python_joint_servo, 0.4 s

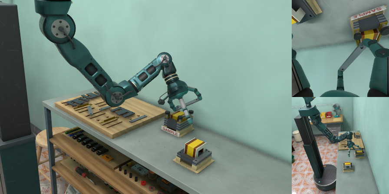R joints 12 31 94 -40 -108 -68, 592 -186 169, 54 -18 -82, 60 77 22, 148, tips 0 -116 131, 63 36 152, -63 36 153. Torso joints 745. Base. Camera -315 -943 665, 61 71 -36, 77 -64 5
arm.servo_j([0.206, 0.539, 1.642, -0.703, -1.893, -1.182])
arm.gripper.move(0.148)
arm.move_thumb(0.000, -0.116, 0.131)
arm.move_index(0.063, 0.036, 0.152)
arm.move_middle(-0.063, 0.036, 0.153)
torso.move(0.745)
base.move(0.000, 0.000, 0.000)

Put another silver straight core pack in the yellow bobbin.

arm.servo_j([0.383, 0.602, 1.542, -0.727, -1.693, -1.865])
arm.gripper.move(0.142)
arm.move_index(0.052, 0.030, 0.154)
arm.move_middle(-0.052, 0.030, 0.155)
base.move(0.000, 0.000, -0.001)
